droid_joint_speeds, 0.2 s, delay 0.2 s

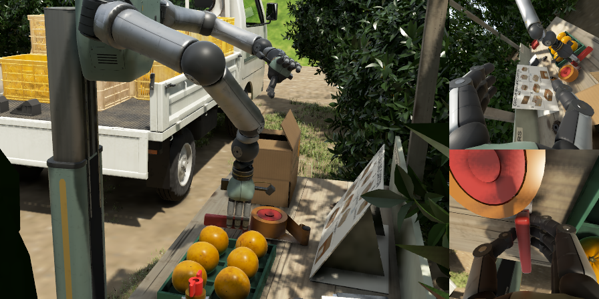R joints 77 34 -122 95 -47 -7 -124, 438 -172 52, -7 12 -99, 5 -99 -12, 16, tips 0 -18 144, 23 16 146, 0 16 146, -23 16 146. L joints 76 68 -94 103 -10 46 96, 543 141 423, 10 -98 -18, -52 11 -85, 99, tips 0 59 145, 23 -58 147, 0 -58 147, -23 -58 147. Torso joints 864. Base. Camera 545 -1586 683, -10 95 -28, 99 11 3

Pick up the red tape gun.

[-0.03, 0.34, 0.11, -0.36, 0.16, 1.14, -0.54, 0.99, 0.000, 0.000, 0.000, 0.000, 0.000, 0.000, 0.000, 0.000, 0.000, 0.000, 0.000, 0.000, 0.00, 0.00, 0.00, 0.00, 0.00, 0.00, 0.00, 0.21, 0.000, 0.000, 0.000, 0.000, 0.000, 0.000, 0.000, 0.000, 0.000, 0.000, 0.000, 0.000, 0.000, 0.000, 0.000, 0.00]
